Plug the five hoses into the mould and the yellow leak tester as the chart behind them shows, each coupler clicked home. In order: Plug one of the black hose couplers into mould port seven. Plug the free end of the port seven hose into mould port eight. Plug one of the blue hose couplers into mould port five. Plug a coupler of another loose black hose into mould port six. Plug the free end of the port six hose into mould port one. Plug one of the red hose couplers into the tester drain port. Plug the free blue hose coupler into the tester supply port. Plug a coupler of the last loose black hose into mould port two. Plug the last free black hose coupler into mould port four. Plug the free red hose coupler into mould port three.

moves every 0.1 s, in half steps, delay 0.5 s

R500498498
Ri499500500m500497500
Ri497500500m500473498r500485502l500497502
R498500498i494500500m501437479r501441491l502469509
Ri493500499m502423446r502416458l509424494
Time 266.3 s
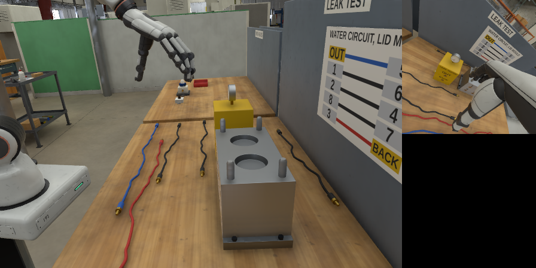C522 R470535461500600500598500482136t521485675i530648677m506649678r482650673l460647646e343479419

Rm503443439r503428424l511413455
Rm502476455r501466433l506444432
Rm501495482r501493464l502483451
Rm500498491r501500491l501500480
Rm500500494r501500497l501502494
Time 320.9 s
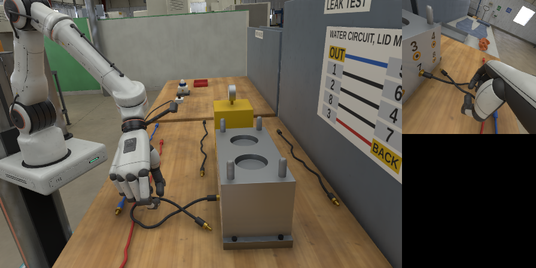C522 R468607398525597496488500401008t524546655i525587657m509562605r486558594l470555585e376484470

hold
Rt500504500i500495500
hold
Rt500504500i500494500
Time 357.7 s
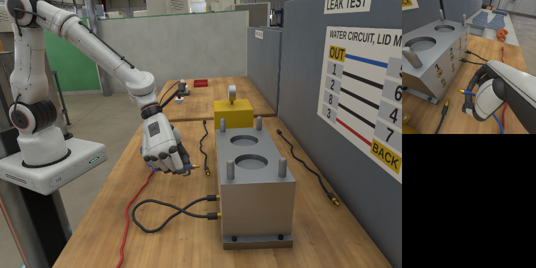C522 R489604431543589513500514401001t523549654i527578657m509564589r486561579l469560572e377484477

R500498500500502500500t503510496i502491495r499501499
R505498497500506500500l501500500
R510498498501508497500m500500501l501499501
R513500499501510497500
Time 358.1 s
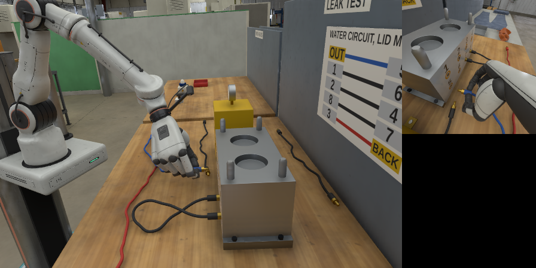C522 R492605431544589512499514401001t523549654i527578657m509564589r486561579l469560572e379484476

R513500499499510498500
R514500498i501490494
R513498499
hold
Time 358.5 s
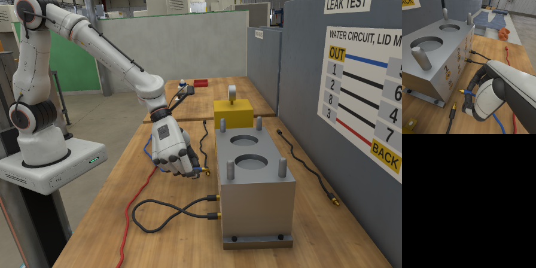C522 R493605431545589511496514401001t524549655i527579658m509564588r485562578l468560571e380485476

hold
hold
hold
hold
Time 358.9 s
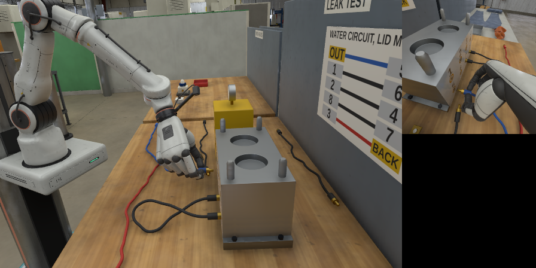C522 R496605430546588508491514401001t524549655i527579658m509564589r485562579l468560572e383486476

R497496499
hold
hold
R497498499
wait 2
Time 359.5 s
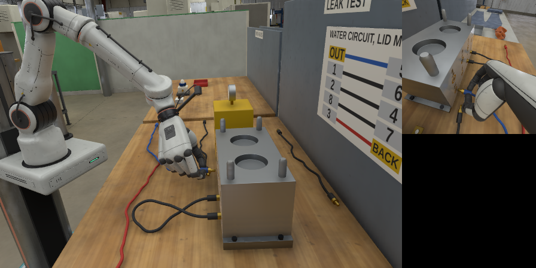C522 R497605430546588509491514401002t524549655i526579657m509564589r485562579l468560572e383486476

R499498498501496497500
R502498499500488496500
R503498501500490496500
R504498500t501510496
R506498499
R506498499
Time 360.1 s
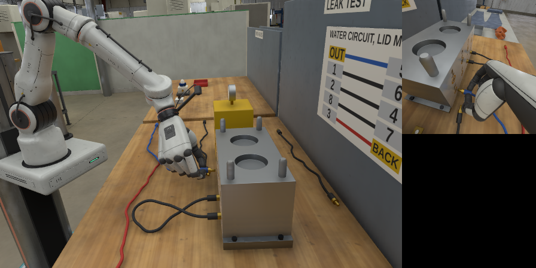C522 R498605430547588509493514401002t524549655i526579657m509564589r485562579l468560572e383486476

Rt502510496
R500498500
Ri502489494
hold
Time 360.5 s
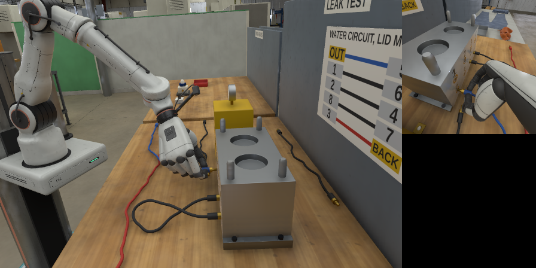C522 R499605430548587511497514401002t524549655i526579657m509564589r485562579l468560572e383486475

Rt503513495i503487493r500500501
Rt503520491i504481488m500499501r500499501l501499501
R500498500t505527486i506474483
R507496501500502500500t505530484i506471480
R512496503501504502500t506531482i507470478
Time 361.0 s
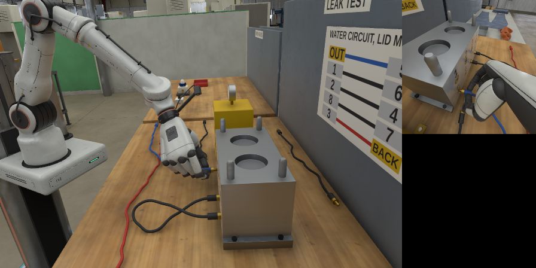C522 R500605430548587511497514401001t523549655i526579657m509564589r485562579l468560572e384487475

R517498503501506502500i507470478r500501499
R521498501498506501500m500501499l500501500
R521496503498504501500
R526494503500502500500
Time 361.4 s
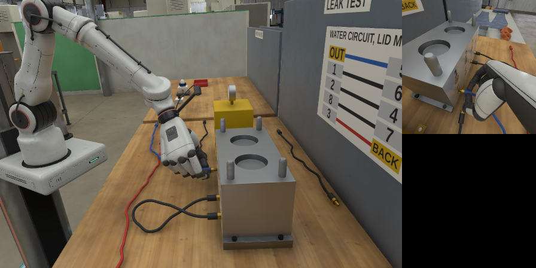C522 R500605430548587511497514401000t523550654i526578657m509563590r485561580l469559572e384487475

R526496503
hold
hold
R504498500499492498500
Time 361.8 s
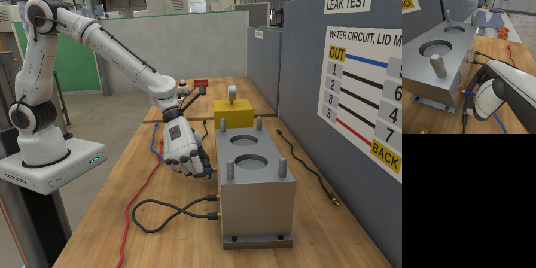C522 R502605430547588509492514401000t521550654i526578657m509564589r486561579l468560572e387488476

R495498498500486496500
R493498499501488497500
hold
hold
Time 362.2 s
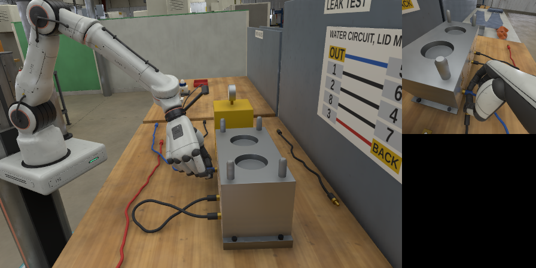C522 R503605430547588508491514401000t521550654i526578657m509564589r486561579l468560572e388489476

Rt504524487i505477485
R498498501t501509497i501491496
R500498500t500499500i500501500
Rt500499500
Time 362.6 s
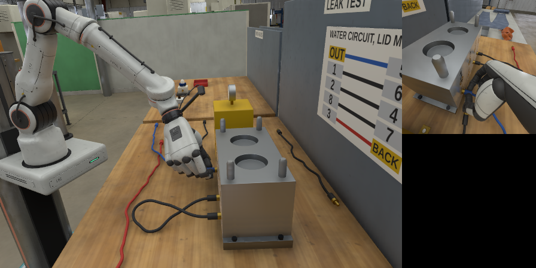C522 R503605430548587512498515401000t523550654i526578657m509564589r486561579l468560572e386487475

R500498500t500498500i500502500
R497494499t501498499
R487480501t501495499i499506499m500499503r500499502l500499502
R478462504t501491500i498513499m500499508r500500505l500500504
R464440508t501494500i499511499m500499508r500499506l501498505
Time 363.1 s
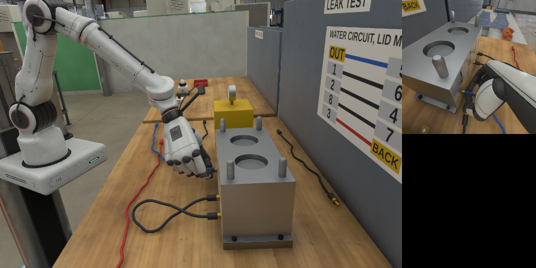C522 R503605430548587512498515401003t522548655i526580658m509564589r486561579l468560572e386488475

R457426516501494502500t501498501i499506500m500500509r501495507l502497508
R456426538501484502500t501501500m500499508r500497508l501498505
R461434563502472504500i500499500m499499507l500500504
R469450579502466504500r500501504l500500502
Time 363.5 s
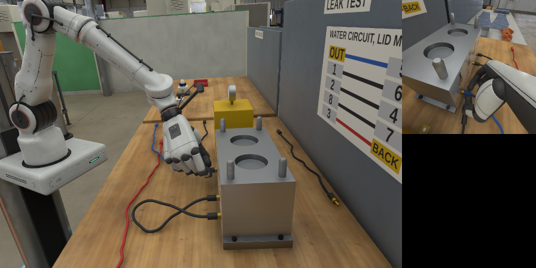C522 R501601431548587512498515401011t523543654i525587657m509563592r486561582l468559574e382486476

R476460586503464501500m500500502r500500503l501500502
R483472590503462501500
R485476591501462502500m500500501l501499501
R489480594500460500500l501499501
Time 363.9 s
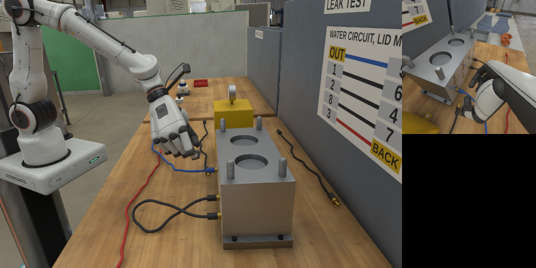C522 R492586439545587517509515401015t524541655i524593657m509562603r486557591l469557581e365480480

R490482595501460497500
R493486594501460497500l500500501
R496488595501460497500l500500501
R499490596500460496500
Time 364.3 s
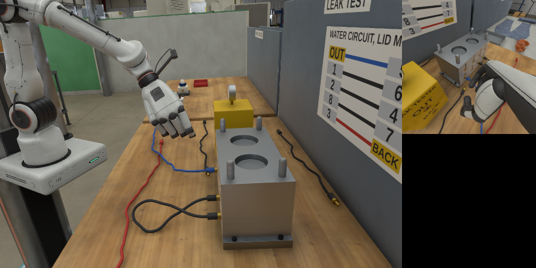C522 R487579459538588528534515407015t524541654i524592657m509562605r486557594l469557583e353478483

R500490595500460496500
R503490596500460496500
R506492597500460496500
R509496595498460496500
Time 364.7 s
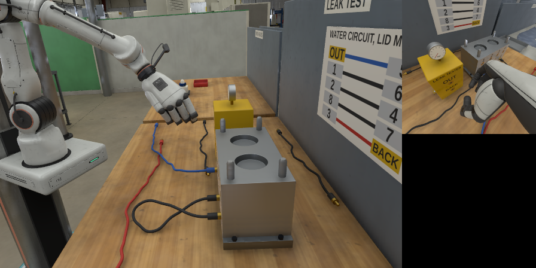C522 R486576480530588537560513421015t524541654i524592657m509562605r486557594l470556584e347478484

R512496596498460496500
R516500594501462497500
R520502594501462497500
R523506591500464496500
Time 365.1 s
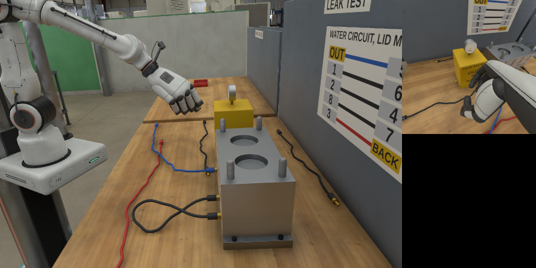C522 R486574501521588543581509442014t524541654i524592657m509562605r486557594l470556585e347478484

R522508589502464495500
R521514583502466495500
R524520579504468494500
R522528576504468494500
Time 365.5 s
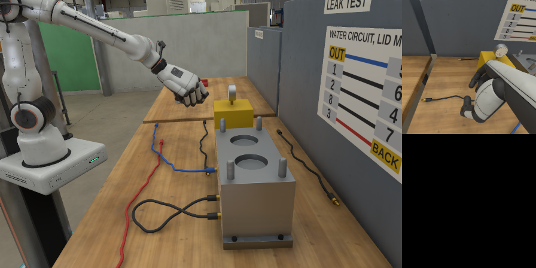C522 R489574522509589545594507468014t524541654i524592657m509562605r486557594l470556585e356478486

R522538571505470496500
R518556562506474495500
R514574553506478495500
R507586534505488497500
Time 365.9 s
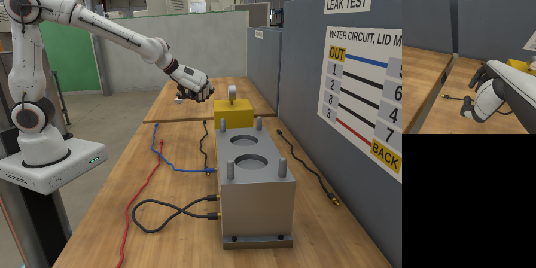C522 R494577541500589546600504493014t524541654i524592657m509562605r486557594l470556585e368480489

R502592519
R499576507502502499500
R498550505
R499522503
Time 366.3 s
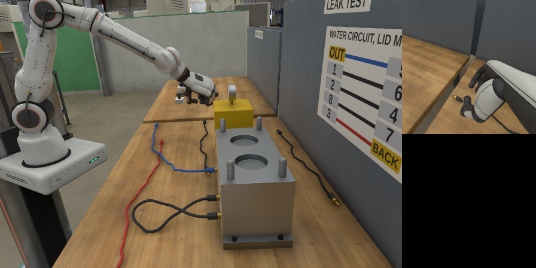C522 R497587554493588547599501512014t524541654i524592657m509562605r486557594l470556585e379484492

R497506499
R497498499
hold
R499500503
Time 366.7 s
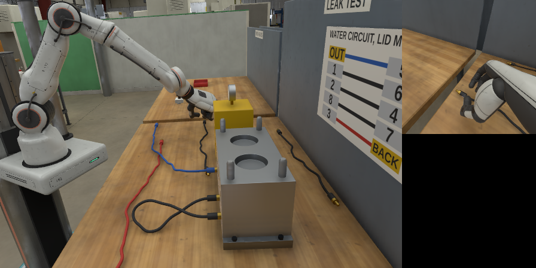C522 R498605558492587548599500516014t524541654i524592657m509562605r486557594l470556585e391491496

R507510510
R514520520500498500500
R509526520
R503526516
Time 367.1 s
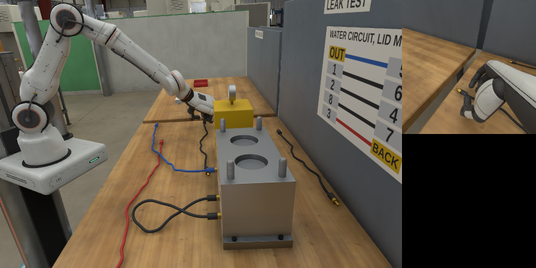C522 R498606559492587548599500515014t524541654i524592657m509562605r486557594l470556585e391491496

R497522508
R496514502
R497506499
hold
